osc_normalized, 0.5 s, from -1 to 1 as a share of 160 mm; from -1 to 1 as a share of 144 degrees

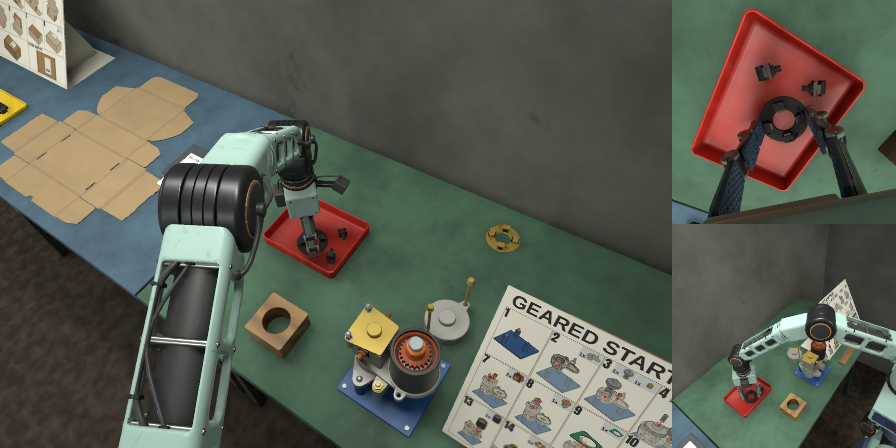R 584 315 878, -1 0 -100, -70 -72 1, 61. Base. Camera 163 -159 1719, 45 42 -79, 58 -81 -10

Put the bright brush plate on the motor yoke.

[0.000, 0.000, 0.074, 0.000, 0.000, 0.000, -0.02, 0.000, 0.000, 0.000]
